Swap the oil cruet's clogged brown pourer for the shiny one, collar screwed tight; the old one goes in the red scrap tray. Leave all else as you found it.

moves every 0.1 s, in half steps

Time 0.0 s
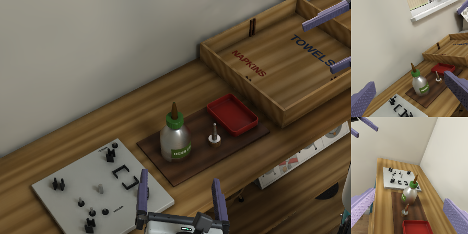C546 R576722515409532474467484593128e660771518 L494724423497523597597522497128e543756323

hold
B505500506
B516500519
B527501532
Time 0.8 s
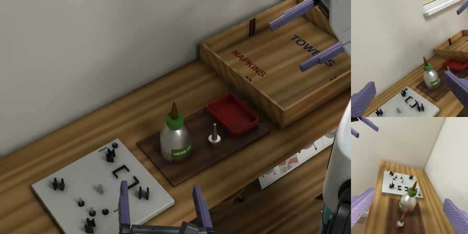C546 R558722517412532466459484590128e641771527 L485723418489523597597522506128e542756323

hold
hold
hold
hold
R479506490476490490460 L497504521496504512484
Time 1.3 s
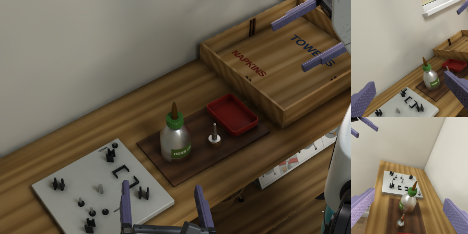C546 R559722517411532466460484590128e642771527 L485723418489523597597522506128e542756323

R455512480450480476460 L496510544492508524500
R440518475442476460460 L490520564488506532500
R436518473441478445500e460444573 L489530573485502532500
R434520474448488434500e443430577 L488542576485496524500
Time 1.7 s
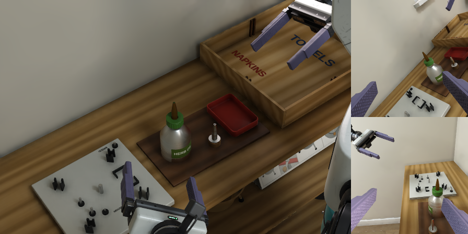C546 R547726511430536439448533579111e636763539 L484728431488529595591542499112e535752323

R434524477457496423464e430424571 L489552573487492516500
R436526480467506416500e412422559 L491558569488490508500
R436526483477516412500e396428539 L493562565488490501500
R432526485486528411500e388432523 L499564563491488494500e472520538
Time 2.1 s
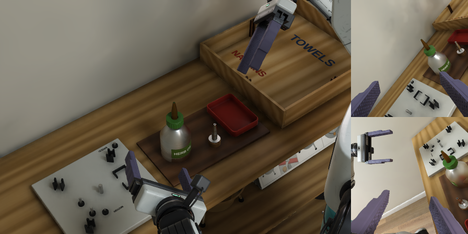C546 R533731507457554428485574565075e617746551 L481740446480537591587548499112e527748326

R432524485494536412500e384432506 L505564562496486491500
R433524487503544416500e390426497 L513564561498486487500
R432524488511550420500e407406498 L518562563499486484500
R431524491518558427500e417396491 L523560562502486482500
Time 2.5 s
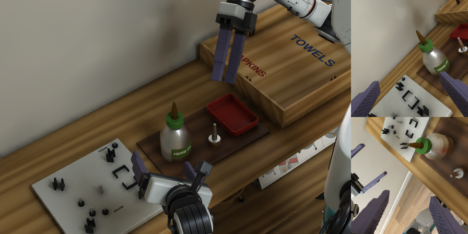C546 R519737503479576439551562560075e593730551 L484754460475541588591540507112e525759338

R432524495527564436500e419400477 L529558560505486479500e538574574
R433522494532568444500e418408461 L536556560508484476500e571592594
R433520497538570453500e420412446 L539552561510482472500e603596609
R432518500543572464500e421424433 L542546559515478468500e623580610
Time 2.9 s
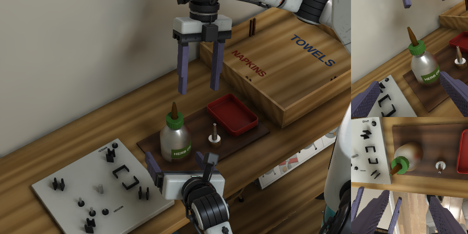C546 R504742502493593465593519532075e575709543 L491766473472541587595523520112e540777358

R436518498545572474500e427432421 L541542554516478467500e632558602
R443514498541564482500e439440420 L534530543514482474500e615534584
R455508501537550490500 L523518528509486482500e586514563
R474504501522528497500 L512508514e547504534
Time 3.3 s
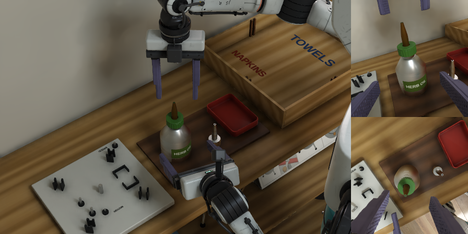C546 R492745502500600496599500489075e562697526 L498773483468537587594501535112e563786376

R490502500508510502500 L505502504e515500512
L500500500500500500500e502500499
R500500500500500500500 L500500500e499502498
hold
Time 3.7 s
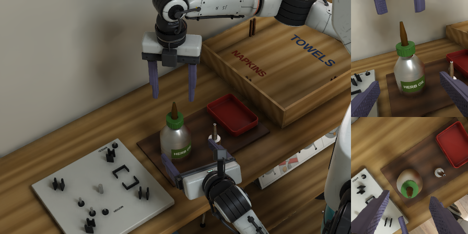C546 R491746502500600500599500484075e561697524 L498773483467537587593500536112e565786378

hold
R499514498500516500489 L494508516e507500522
R499534498500532500500 L487520535e502498532
R500554500500548500500 L481530551e483498528
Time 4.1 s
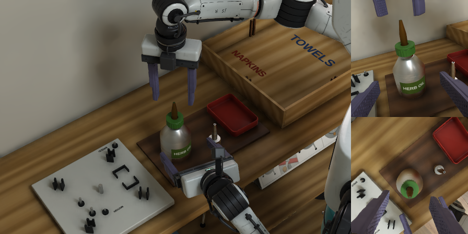C546 R491749502500600500596500473075e561698524 L497775487467537587594500535112e566786381

R499564498500560500500 L478536561e465498524
R501566497500564500500 L474534566e465496531
R501562497500556500500 L476530564e471492536
R500546500500534500500 L483522550e474492525
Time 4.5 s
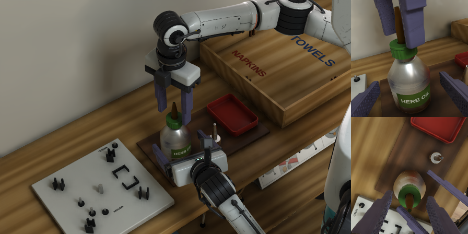C546 R491763501500600500575500434064e561706526 L492783501467537587594500535112e559785388

R500530500 L488514532e480496516
R500514500 L493506514e491498508
Le499500503
L500500500
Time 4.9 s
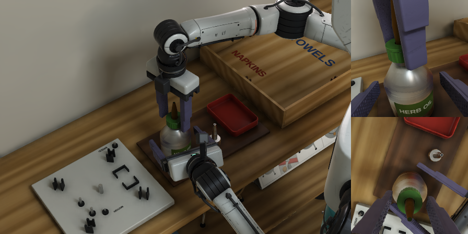C546 R491767502500600500571500430064e561708527 L490785505467537587594500535112e556784390

hold
R500500500500500500460 L500500500500500500460
R500500500500500500460 L500500500500500500460
R500500500500500500460 L500500500500500500460
R500500500500500500460
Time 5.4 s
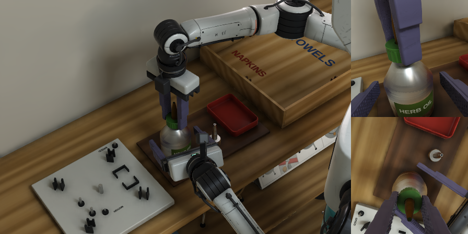C546 R491767502500600500572500430042e561708527 L490785505467537587594500535101e556784390

R500500500500500500490
R500500500500500500490 L500500500500500500460
R500500500500500500490 L500500500500500500490
L500500500500500500490
R500500500500492500500 L500500500500500500490
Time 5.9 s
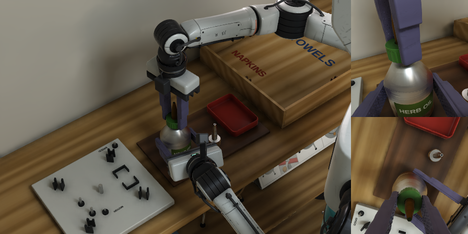C546 R491767501500600500572500430042e561708527 L490785505467537587594500535079e556784390

R500500500500452500500
R500500500500410500500
R500500500500390500500
R500500500500386500500
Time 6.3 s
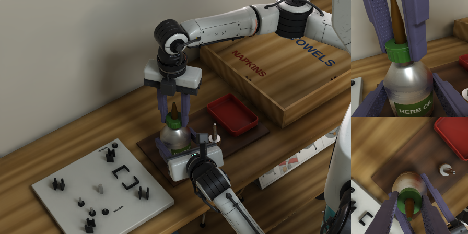C546 R491767501500600500598500479042e562707527 L490785505467537587594500535079e556784390

R500500500500386500500
R500500500500386500500
R500500500500386500500
R498500501500386500500
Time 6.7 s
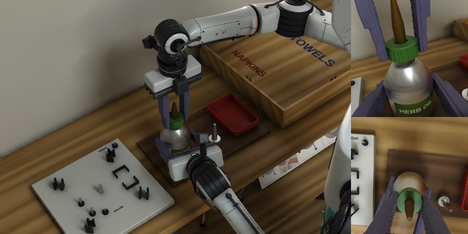C546 R491767501500600500580500560042e562707527 L490785505467537587593500535079e556784391

R498500501500384500500
R497500499500384500500
R499500498500386500500
R499500498500386500500
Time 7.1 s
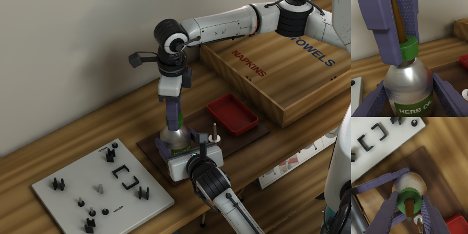C546 R491767502500600500506500600042e562706527 L490785505467537587593500536079e556784391

R499500498500386500500
R499500498500386500500
R499500498500386500500
R499500498500386500500
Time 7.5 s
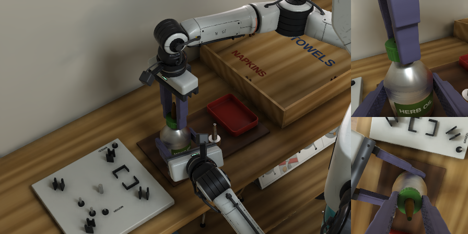C546 R491767502500600500428500570042e562706527 L490785505467537587593500536079e556784390

R499500498500384500500
R499500498500384500500
R499500498500386500500
R499500498500386500500
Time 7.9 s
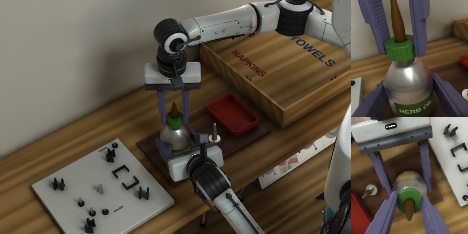C546 R491767502500600500400500491042e562706527 L490785505467537587593500536079e556784390

R499500498500386500500
R499500498500386500500
R499500498500386500500
R499500498500384500500
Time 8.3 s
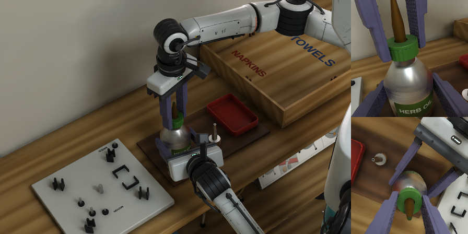C546 R491766502500600500442500419042e561706526 L490785505467537587593500536079e556784390

R499500498500384500500
R500500500500394500500
R500500500500434500500
R500500500500476500500
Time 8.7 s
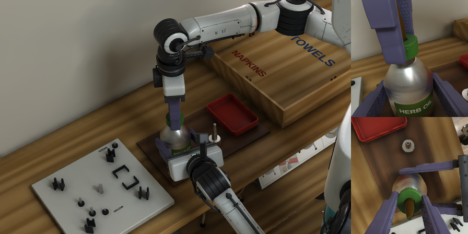C546 R491766502500600500510500400042e561705527 L490785505467537587593500536079e556784391

hold
hold
R500500500500500500511
hold
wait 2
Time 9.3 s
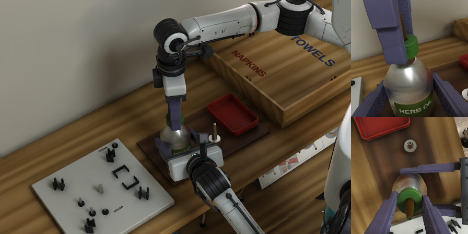C546 R491766502500600500511500401052e561705527 L490785505467537587593500536079e556784391

hold
hold
R500500500500508500500
R500500500500548500500
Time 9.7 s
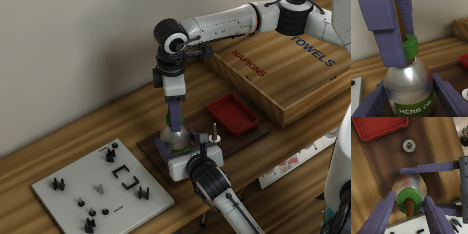C546 R491766502500600500505500400053e561705527 L490785505467537587593500536079e556784391

R500500500500590500500
R500500500500608500500
R501500502500612500500
R501500502500614500500
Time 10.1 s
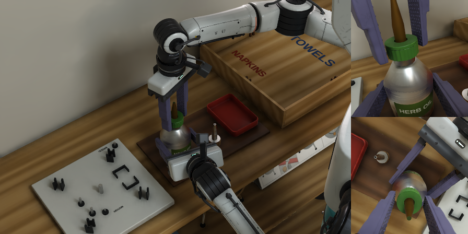C546 R491766502500600500431500428053e561705526 L490785505467537587593500535079e556784391

R500500500498614501500
R500500500498612501500
R500500500500612500500
R500500500500612500500
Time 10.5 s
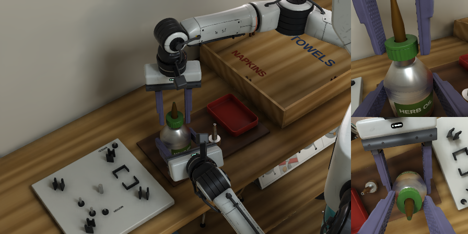C546 R491766502500600500400500504053e562706527 L490785505467537587593500535079e556784390

R500500500500612500500
R501500502500614500500
R500500500500614500500
R500500500500612500500
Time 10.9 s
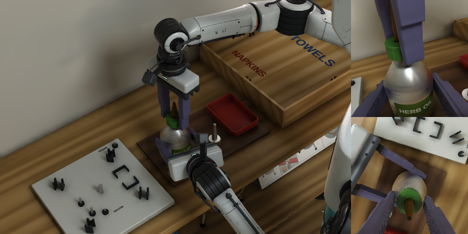C546 R491766502500600500438500578053e562706527 L490785505467537587593500535079e556784390

R500500500500612500500
R500500500500612500500
R500500500500612500500
R500500500500614500500
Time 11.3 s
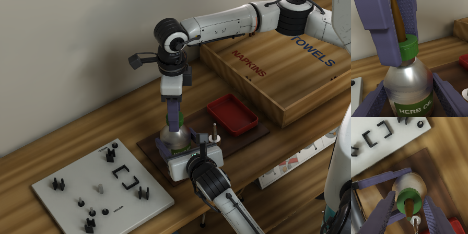C546 R491766502500600500517500599053e562706527 L490785505467537587593500535079e556784390

R500500500500614500500
R500500500500612500500
R500500500500612500500
R500500500500612500500e500510500
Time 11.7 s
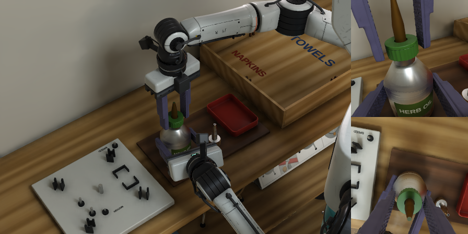C546 R491766502500600500585500552053e562706527 L490785505467537587594500535079e556784390

R500500500500606500500
R500500500500566500500
hold
R500500500500504500500
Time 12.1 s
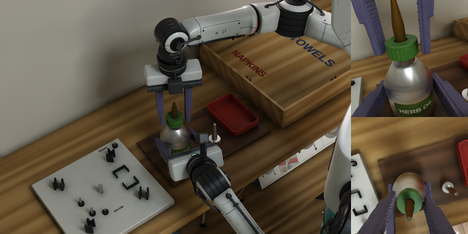C546 R491766502500600500599500514053e562707527 L490785505467537587594500535079e556785391

hold
hold
R500500500500498500460
R500500500500498500460
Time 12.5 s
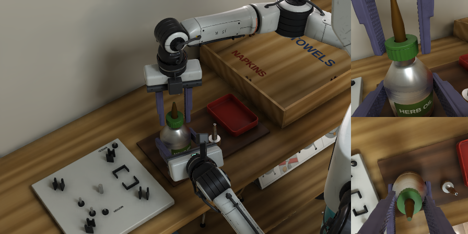C546 R491766502500600500599500515053e562707527 L490785505467537587594500535079e556785391

R500500500500500500460
hold
R500500500500500500460
R500500500500500500490
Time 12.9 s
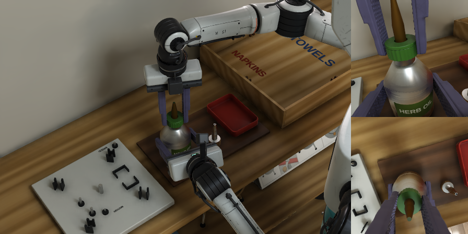C546 R491766502500600500599500514042e562707527 L490785505467537587594500535079e556785391

R500500500500492500490
R500500500500452500490
R500500500500410500500
R500500500500392500500
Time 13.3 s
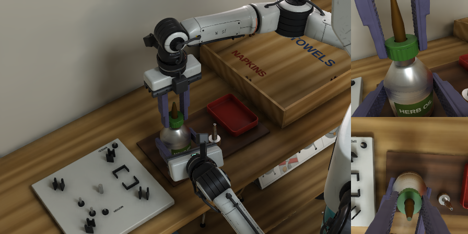C546 R491766502500600500583500556042e562707527 L490785505467537587594500535079e556785391

R500500500500388500500
R500500500500388500500
R500500500500388500500
R500500500500386500500
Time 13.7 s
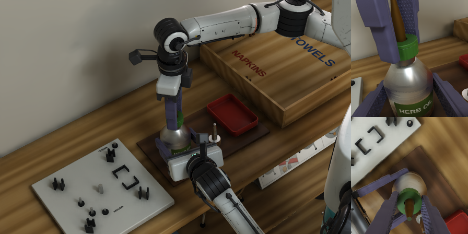C546 R491766502500600500513500599042e562706527 L490785505467537587593500535079e556785391

R500500500500386500500
R500500500500388500500
R500500500500388500500
R501500502500386500500
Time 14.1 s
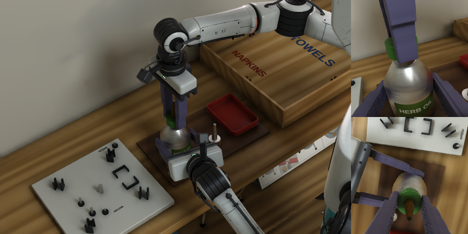C546 R491766502500600500434500575042e561706527 L490785505467537587593500535079e556785391

R501500502500386500500
R501500502500388500500
R500500500500388500500
R500500500500388500500
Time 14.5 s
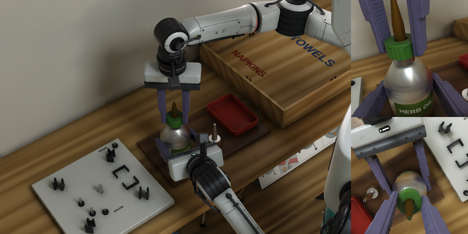C546 R491766501500600500400500500042e562706527 L490785505467537587593500535079e556785391

R500500500500386500500
R500500500500386500500
R500500500500388500500
R500500500500388500500
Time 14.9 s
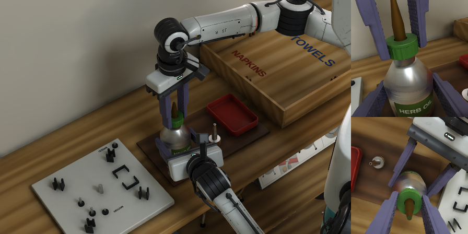C546 R491766502500600500434500425042e562706527 L490785505467537587593500535079e556785391

R500500500500386500500
R500500500500386500500
R500500500500396500500
R500500500500434500500
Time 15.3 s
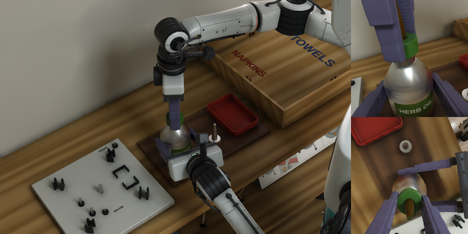C546 R491766502500600500507500400042e562706527 L490785505467537587593500535079e556785391

hold
hold
R500500500500500500500
R500500500500500500511
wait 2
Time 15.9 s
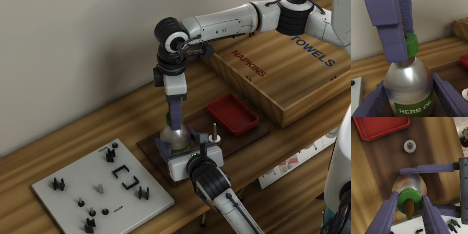C546 R491766502500600500511500401050e562705527 L490785505467537587593500535079e556785391

hold
R500500500500508500500
R500500500500548500500
R500500500500588500500
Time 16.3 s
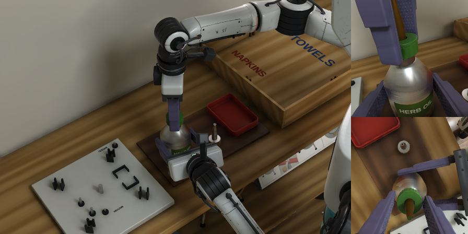C546 R491766502500600500487500401053e562705527 L490785505467537587593500535079e556785391

R500500500500608500500
R500500500500612500500
R500500500500612500500
R500500500500612500500
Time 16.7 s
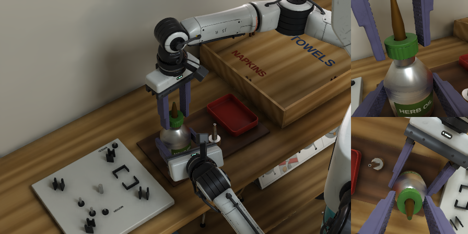C546 R491766502500600500417500444053e562705527 L490785505467537587593500535079e556785391

R500500500500614500500
R500500500498614501500
R500500500498612501500
R500500500500612500500
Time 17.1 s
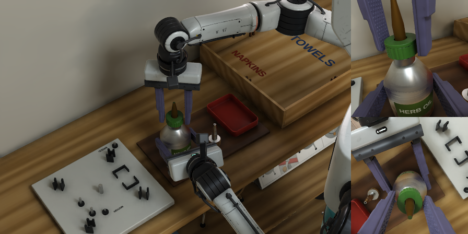C546 R491766502500600500403500525053e562706527 L490785505467537587594500535079e556785391

R500500500500612500500
R500500500500612500500
R498500501500614500500
R500500500500614500500
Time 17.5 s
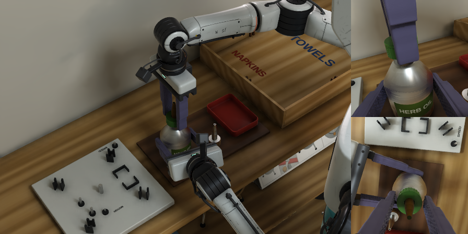C546 R491766502500600500455500590053e562706527 L490785505467537587594500535079e556785391

R500500500500612500500
R500500500500612500500
R500500500500612500500
R500500500500612500500
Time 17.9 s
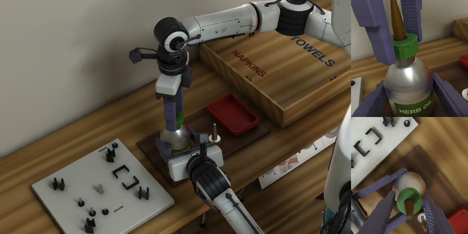C546 R491766502500600500537500593053e562706527 L490785505467537587594500535079e556785391

R500500500500612500500
R500500500500612500500
R500500500500612500500
R500500500500606500500
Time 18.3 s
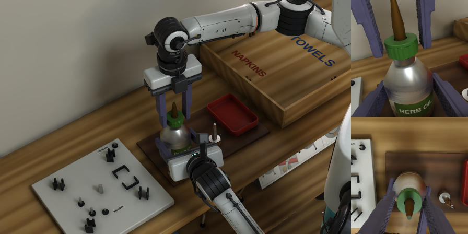C546 R491766502500600500594500534053e562706527 L490785505467537587594500535079e556785391

R500500500500566500500
R500500500500524500500
hold
hold
R500500500500498500460
